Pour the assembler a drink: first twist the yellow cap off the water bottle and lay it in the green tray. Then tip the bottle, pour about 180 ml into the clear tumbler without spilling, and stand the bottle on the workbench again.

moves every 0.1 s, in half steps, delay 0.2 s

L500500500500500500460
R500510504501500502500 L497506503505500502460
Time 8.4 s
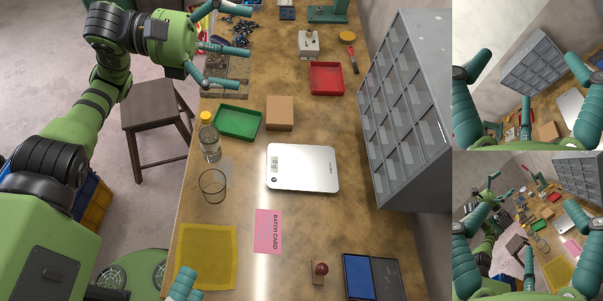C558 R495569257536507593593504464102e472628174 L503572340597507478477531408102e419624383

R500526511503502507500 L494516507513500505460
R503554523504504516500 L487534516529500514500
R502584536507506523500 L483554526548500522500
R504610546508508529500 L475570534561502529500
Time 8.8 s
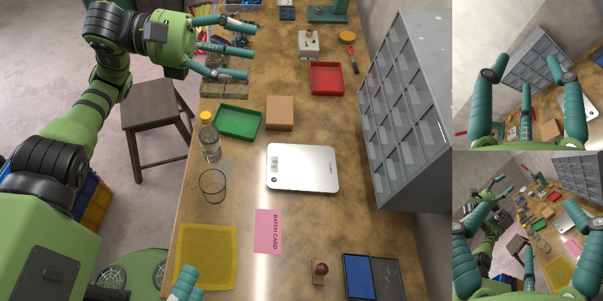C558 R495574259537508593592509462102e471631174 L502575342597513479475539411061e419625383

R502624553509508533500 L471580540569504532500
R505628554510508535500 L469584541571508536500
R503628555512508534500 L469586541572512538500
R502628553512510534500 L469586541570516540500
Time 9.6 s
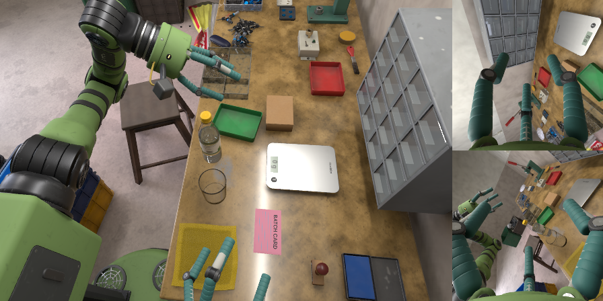C558 R497613276542511590579545458102e453661185 L493600354581558495444574461061e416624383

R504628552512510534500 L465582542558536548500
R502628553512510534500 L465582542555538549500e482484503
R504628552511512532500 L465582542551540551500e474478504
R502630553511512532500 L465582540547542552500
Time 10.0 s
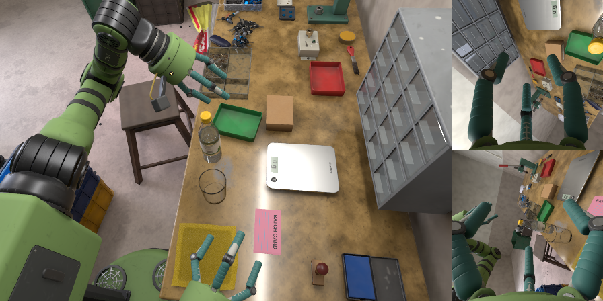C558 R497634285545513588566562457102e438672193 L487614361562578504422562498061e413623383

R502628553513512531500 L465580540543544554500
R504628552514512533500 L465580540539546553500
R504626552514512533500 L466578540533546554500
R504610546511510528500 L470568534526542548500
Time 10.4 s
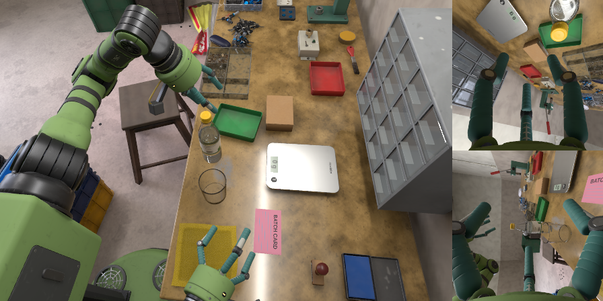C558 R498656294548515586550576459102e425677200 L481628368539591514411533532061e410620383

R501586534508508520500 L478550526519532536500
R500554522505506513500 L485530517514520523500
hold
hold
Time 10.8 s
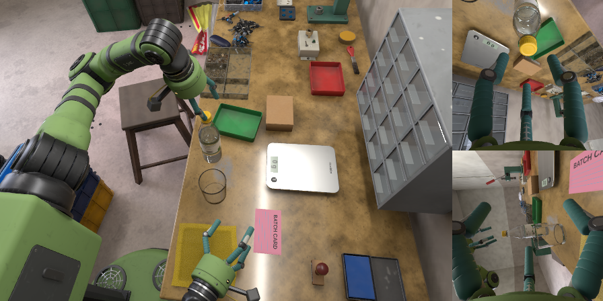C558 R498671300550517585537585461102e419678206 L477637373520596519415507553061e410619384

hold
L500502500498500501500
L502514499490500508500
L502526499483500516500
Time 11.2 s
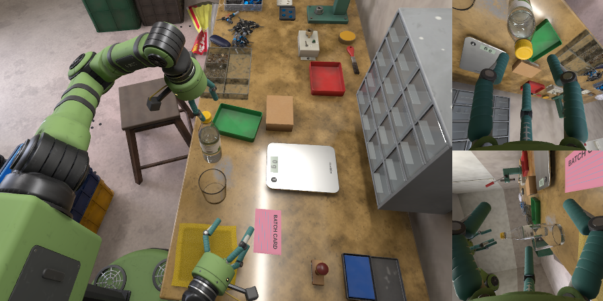C558 R498673301551518584535585461102e419678207 L476638373518596520416505554061e410619384

L503540501475500523500
L501546502471500525500
L501540502475500523500
L501530502481500516500
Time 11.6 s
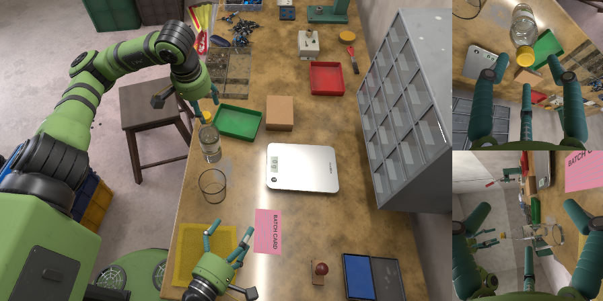C558 R498673301551518584535585461102e419678207 L477644374506600506416502554061e411617384

L500516500489500511500
hold
hold
L500500500
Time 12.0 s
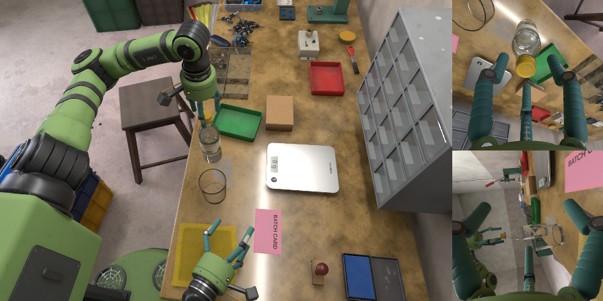C558 R498672301551518584535585461102e419678207 L477647374500600500416500554061e413616384

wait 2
L500500500500500500460
L500500500500500500460
L500500500500500500460
L500500500500500500460
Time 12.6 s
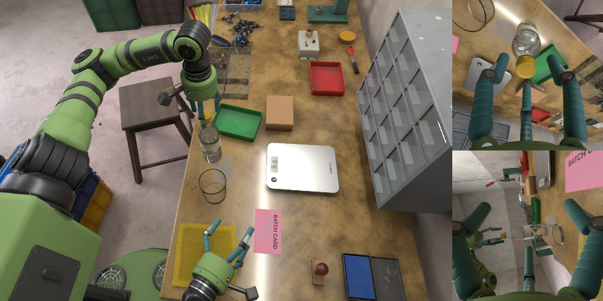C558 R498672301551518584535585461102e419678207 L477647374500600500416500554034e413616384

L500500500500500500468
hold
hold
hold
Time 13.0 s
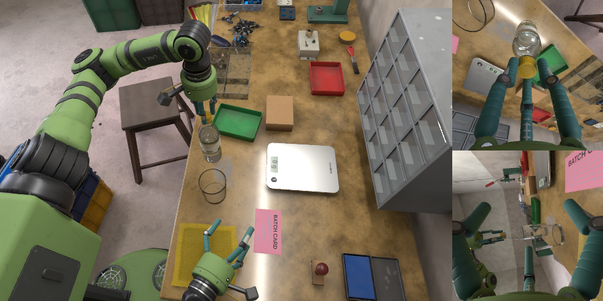C558 R498672301551518584535585461102e419678207 L477647374500600500416500554032e413616384

hold
hold
hold
hold
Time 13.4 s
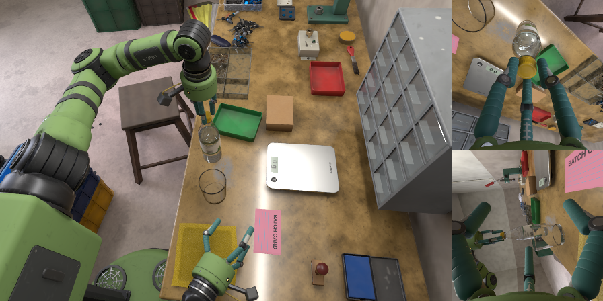C558 R498672301551518584535585461102e419678207 L477647374500600500416500554032e413616384

hold
hold
hold
hold
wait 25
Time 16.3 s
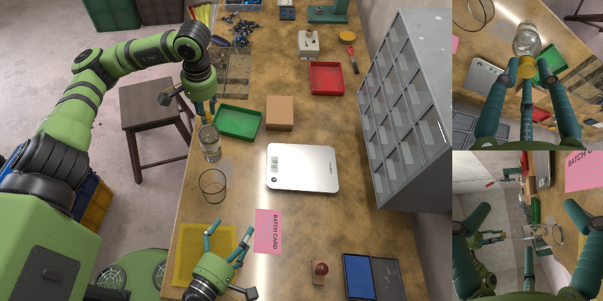C558 R498672301551518584535585461102e419678207 L477647374500600500416500554031e413616384

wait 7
L500500500
hold
L502488499500500500500
L503466497
L522452485500510500500
L551456462500526500500
L579474440500540500500
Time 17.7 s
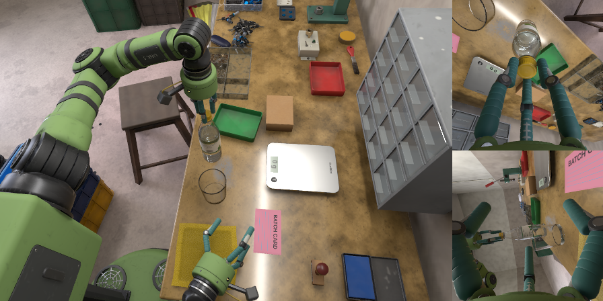C558 R498673301551518584535585461102e419678207 L478644373500600500416500554031e415615385

L595488427499548498500
L596494422499550498500
L590496418499550498500
L578496410499550498500e585422476
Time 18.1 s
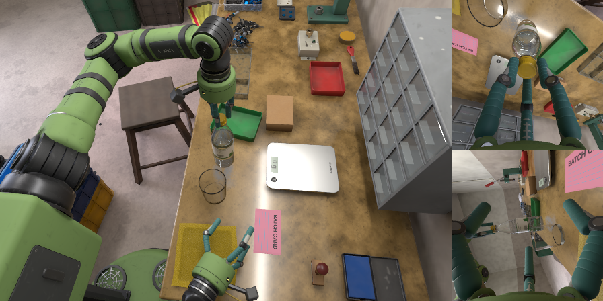C558 R498673301551518584535585461102e419678207 L492641363499600500432500573031e429604385

L564498403499552498500e577428473
L550496395499552498500
L535496389499552498500
Re517498482 L521498403500542500500
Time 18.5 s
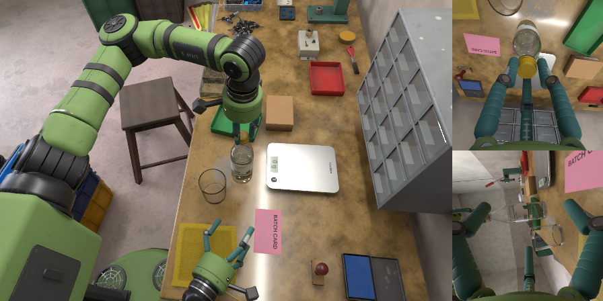C558 R498673301551518584535585461102e419678207 L503641347500600500456500590031e443592381

R500500500e533494465 L509498436
Re547490451
Re551488449 L500498494497504499500
Re552484453
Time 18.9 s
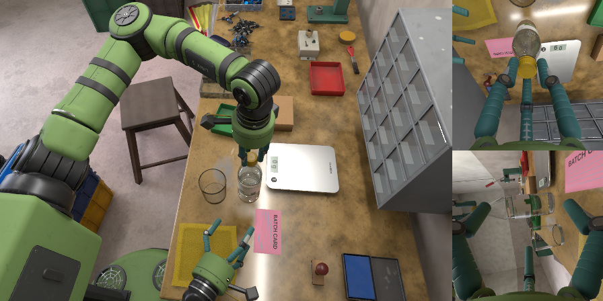C558 R499673301551518584535585461102e423677203 L506641335500600501473499596031e450586376

Re551482455
R501500502e545482467 L502496488500504500500
R507502512e532490493 L505496455500516500500
R519504531 L507496426500528500500
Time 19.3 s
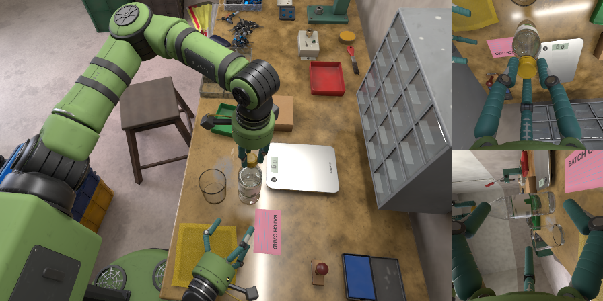C558 R498673301551518584535585461102e431675196 L506641335500600500474500597031e450586376

R533508556 L507498422500530500500e541458464
R545510574 L506498441500524500500e529464471
R545512579 L502498469
R543512573
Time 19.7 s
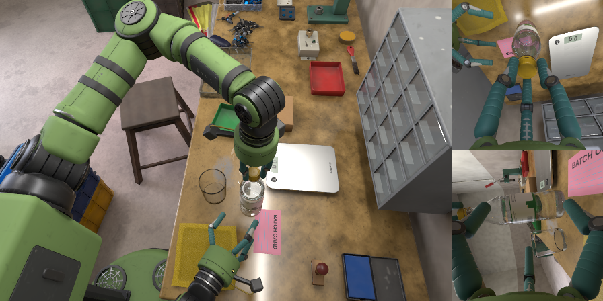C558 R504674310551517585535585461102e436673202 L507641322500600500490500600031e456580371

R537510565500500500500
R533510554
R524508542 L500496500
R517506530
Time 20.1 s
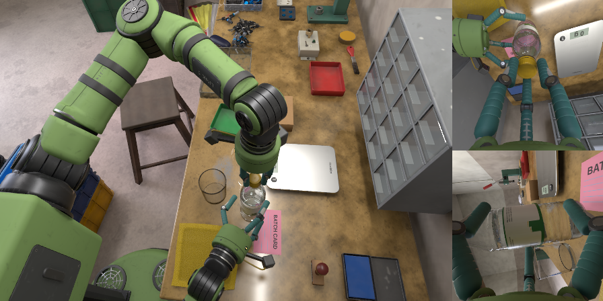C558 R510676320550517585535585462102e443670213 L507641322500600500491500600031e457579370

hold
hold
hold
hold
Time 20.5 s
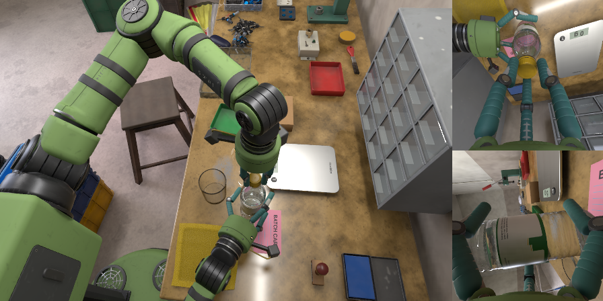C558 R512677324550517585535585461102e444668217 L507641322500600500491500600031e457579370

R500500500
R500500500500500500476
hold
hold
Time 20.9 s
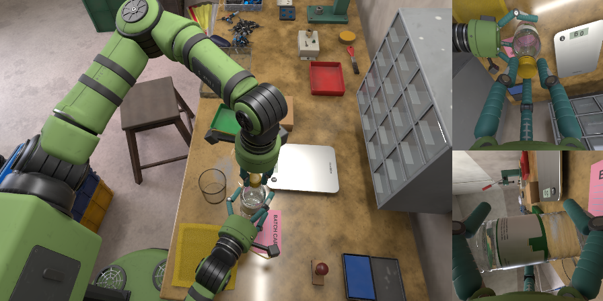C558 R512677324550517585535585461099e444668217 L507641322500600500491500600031e457579370

hold
hold
hold
L499496498498492501500
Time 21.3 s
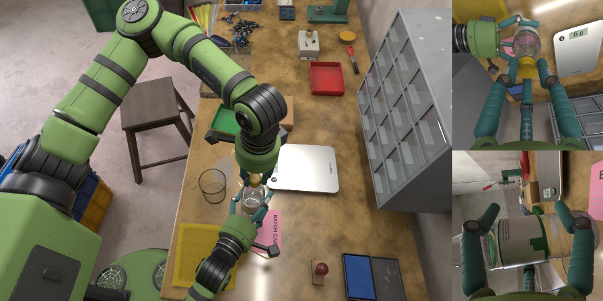C558 R512676324550517585535585462082e444668217 L507641322500600501491499600031e457579370

L499496498498454501500
R500500500500500500504 L499496498500412500500
R502500499 L501494497499378498500
L500494500499366498500e496492500
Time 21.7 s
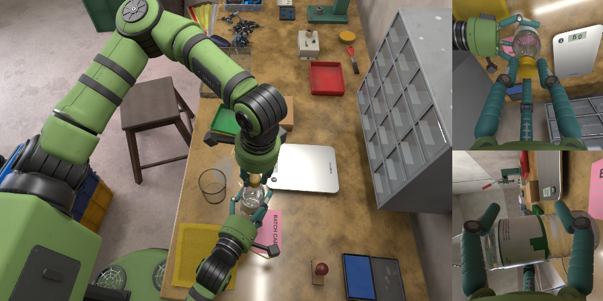C558 R512677324549518585535585462082e446667216 L507641322500600501473499596031e457578370

L500494500499364498500
L500496500497364499500
L502496499499364498500
L502496499499364498500e495488498
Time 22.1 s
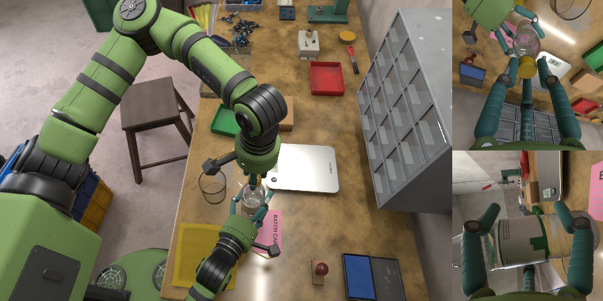C558 R512676324550518585535585461082e445668217 L507641322499600501414499550031e457577369

L502494499499366498500
L500494500499366498500
L500494500499366498500
L500494500501364497500e495488498
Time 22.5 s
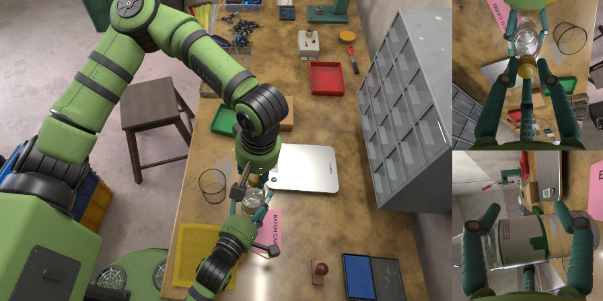C558 R512677324550518585535585461081e445668217 L507641322499600500403499476031e457574368

L500496500501364497500
L500496500501364497500
L500496500501366497500
L500496500501366497500
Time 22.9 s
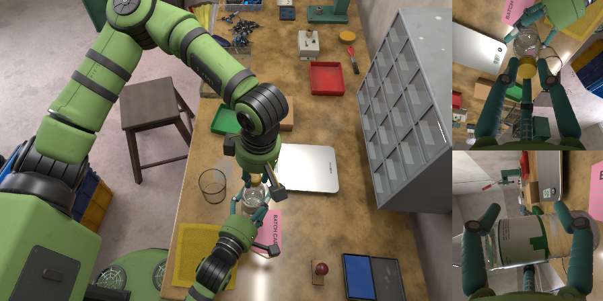C558 R512677324550518585535585461081e445668218 L507641322499600500456499410031e456572367

L500494500501366497500e494480491
L500496500501364497500
L501496502501364497500
L501496502502364499500
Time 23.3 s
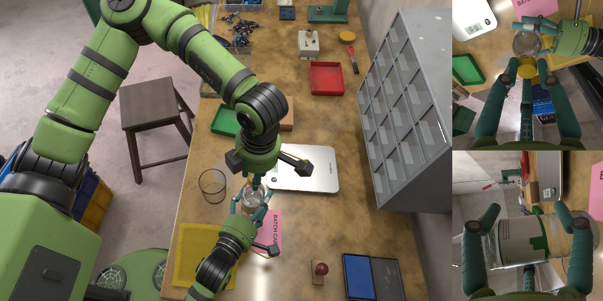C558 R512676324550517585536585461081e445668217 L507640322499600499522500402031e455568366

L500494500502366499500e494474485
L500494500502366499500
L500496500504366498500
L500496500502364499500e494468481
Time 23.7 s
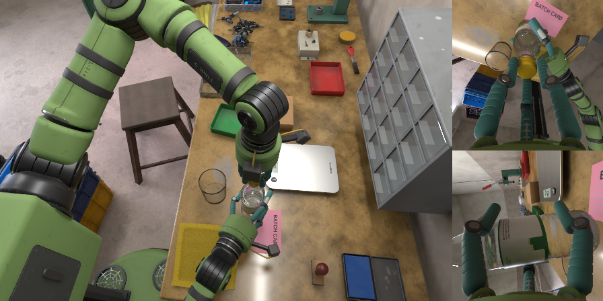C558 R512676324550517585536585462081e445668217 L508640322499600499589500454031e455564364

L498496501502364499500
L498494501502374499500
L498490501503412501500
R500496500500500500500 L498486501
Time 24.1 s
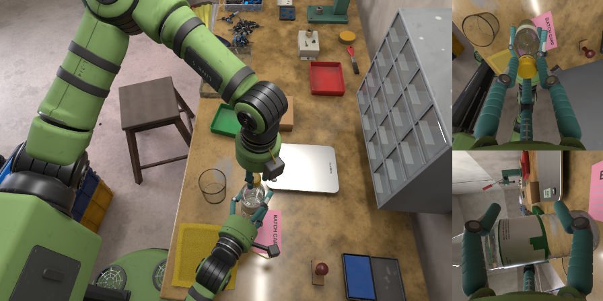C558 R512677324550517585535585461081e445668217 L508640322500600499598500519031e454559360

L500490500
hold
L500498500500500500500
hold
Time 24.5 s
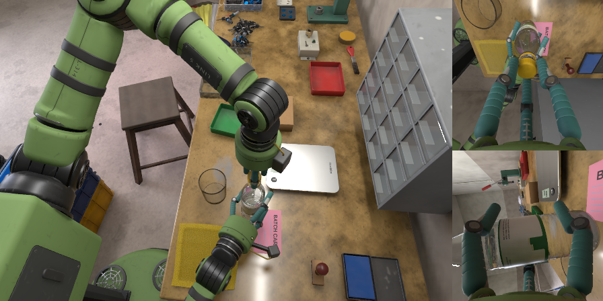C558 R512677324550518585535585461081e445668217 L508638322500600500592500539031e453557359

hold
L497500499
hold
hold
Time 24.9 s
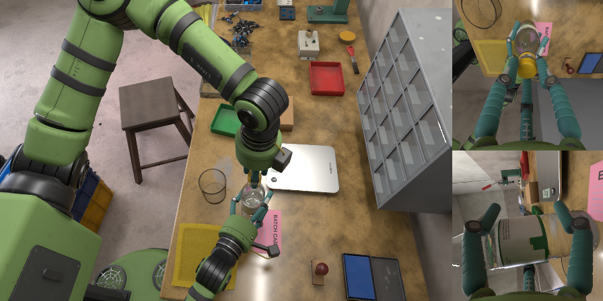C558 R512677324550517585535585461081e445668217 L508638322500600500592500538031e453557358

hold
R500496500
hold
hold
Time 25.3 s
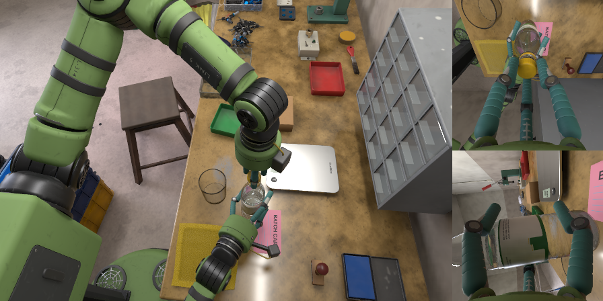C558 R512677324550517585535585461081e445668217 L507638322500600500592500538031e453557359

hold
hold
hold
hold
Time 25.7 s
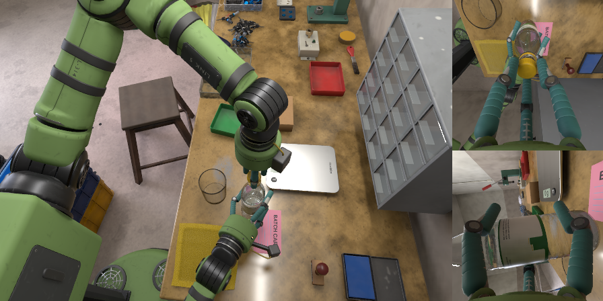C558 R512676324550517585535585461081e445668217 L507638322500600500592500538031e453557359

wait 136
L500482504502500499500
L498468516503498497500
L495470552511498489500e460500525
R497498499 L489488591517496484500e444510542
L484510621522496480500e433522553
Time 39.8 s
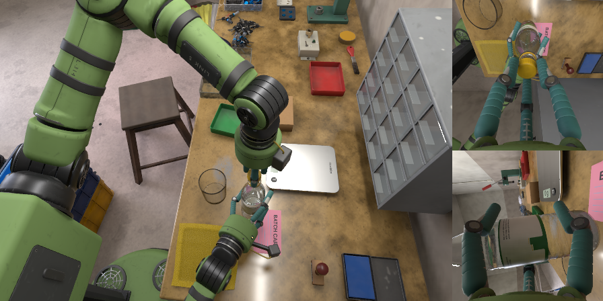C558 R512676324550517585535585461081e445668217 L507635324502600502592498539031e450556360

L484526632524494479500e431528554
L483542628521494483500
R500498500 L483556622516494487500
L482568615512496493500
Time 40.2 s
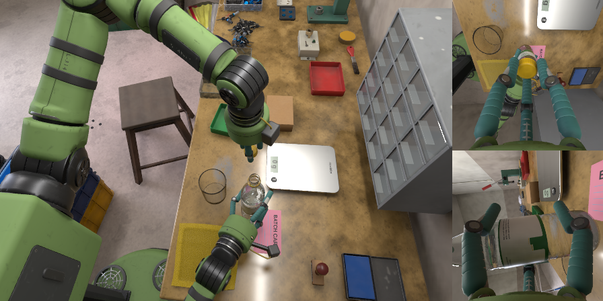C558 R512677324550517585535585461081e445668217 L505637342512599512590484540031e439561369

L482580609507496495500
L483584606505496496500
L481588603503496497500
L481586603503496497500
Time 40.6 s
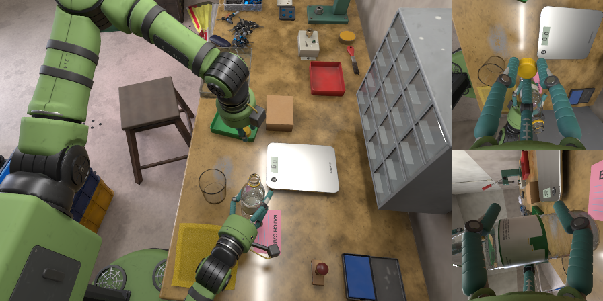C558 R512677324550517585535585461081e445668217 L502650363516597518588477542031e432569376

L479586603503496497500
L482586604503496497500
L482586604503496497500
L481586603503496497500
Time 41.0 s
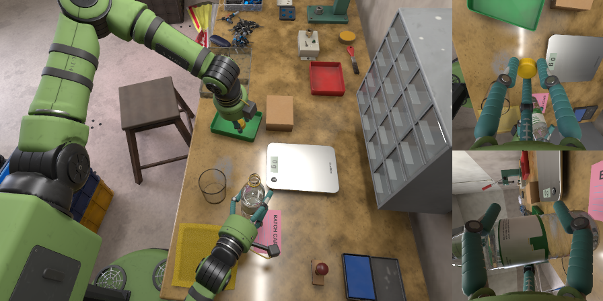C558 R512676324550517585535585461081e445668217 L500663378517597520587476543031e429576380

L481586601504496498500
L488594591497496503500
L495600578490498508500
L502598553486498512500
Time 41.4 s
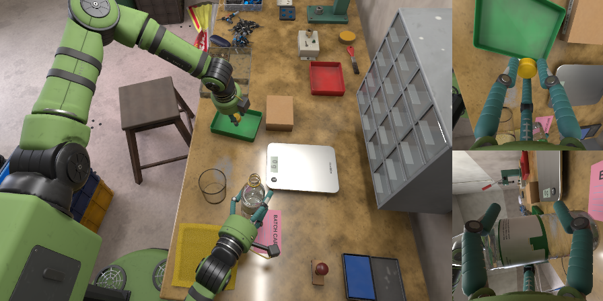C558 R512676324550517585535585461081e445668217 L496679397518596521586475545031e429584382

L504588531484498513500
L503564512
L501540502
hold
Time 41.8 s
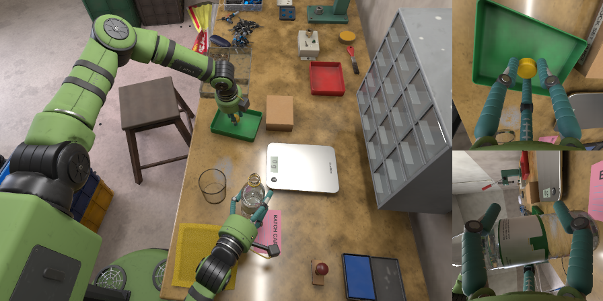C558 R512677324550518585535585461081e445668217 L497693404511598513587484547031e431603385

hold
hold
hold
hold
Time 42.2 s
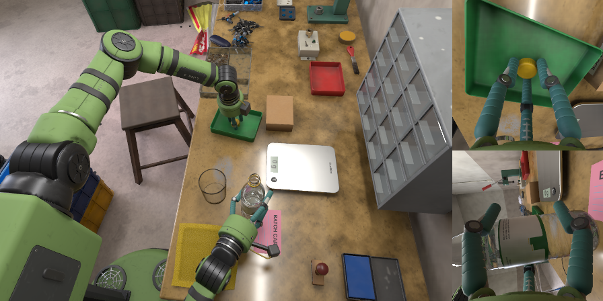C558 R512677324550517585535585461081e445668217 L497696404510599512587485548031e432606384

hold
hold
L500500500500500500515
hold
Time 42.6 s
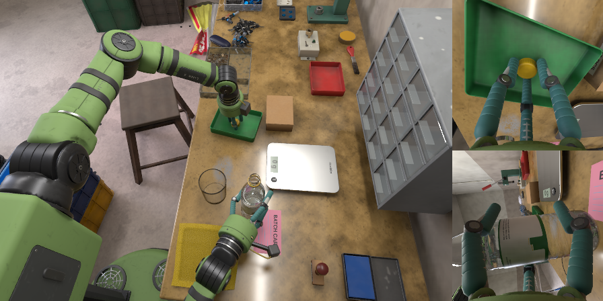C558 R512677324550517585535585461081e445668217 L497696404510599512586485548031e432606384

hold
hold
R500498500498498496500 L499492498
R502496504496496491500 L499478498
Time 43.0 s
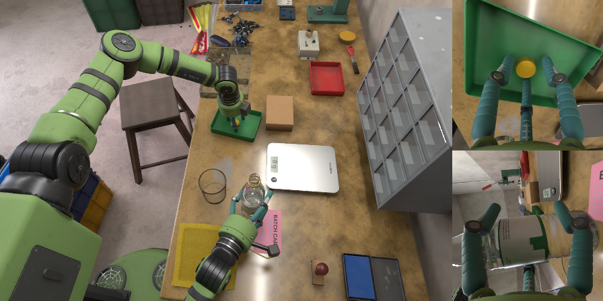C558 R512677324550517585535585461081e445668217 L497697404510599512586485548046e432606384

R505492507491494482500e515490500 L497450497502500499500
R508490510485490474500e522486502 L493418494505500496500
R510486513482486466500e529480503 L487396484511500491500
R510486515480484461500 L476386473519500484500
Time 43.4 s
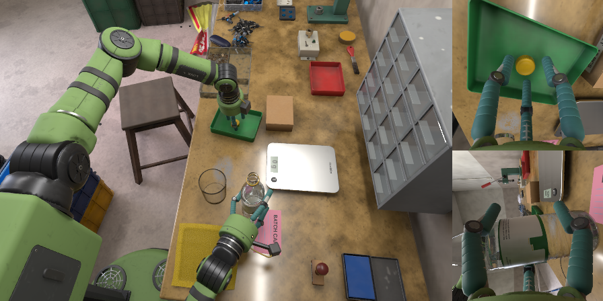C558 R513676325550517585542582460081e447667217 L497692404510599513586485548046e431599384

R509486518481484458500 L471400466521500483500
R509488518481484458500 L472424468517500484500
R509492518483484459500e546464501 L480452478511500489500
R511494517483484459500e544460502
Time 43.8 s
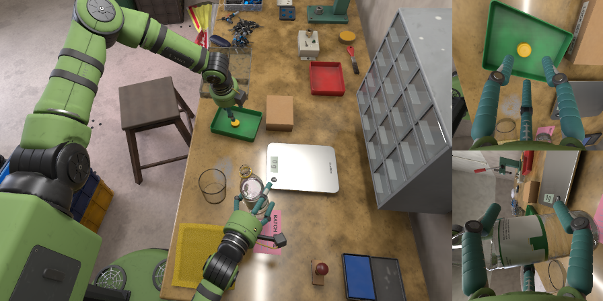C558 R515674327546516588562565456081e454662217 L493674400519595523585472545046e427575380

R511498517483484459500
R510498515485486457500
R510502513485488457500
R506506510486488456500
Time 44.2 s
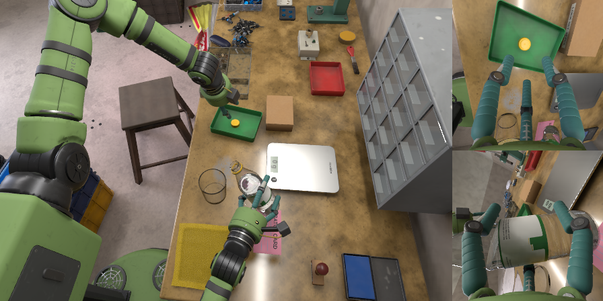C558 R517673331540514590581541458081e461655218 L492670398522594526584468545046e426571378

R506506509486490456500
R506508509486492454500
R505508507488494455500
R504510505488496455500e500496515
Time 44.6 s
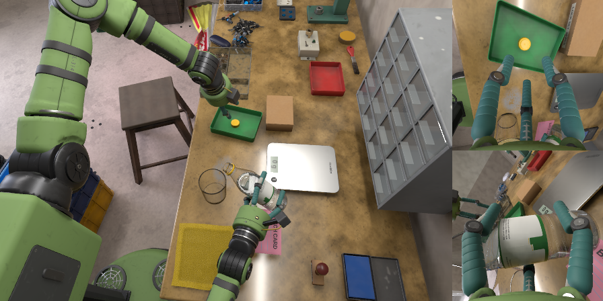C558 R518675332538511592590518460081e464651220 L492670398522594526584468545046e426571378

R504508500488498455500e498500512
R504500500489500457500e497502508
R504496498490500465500
R504494498494500474500
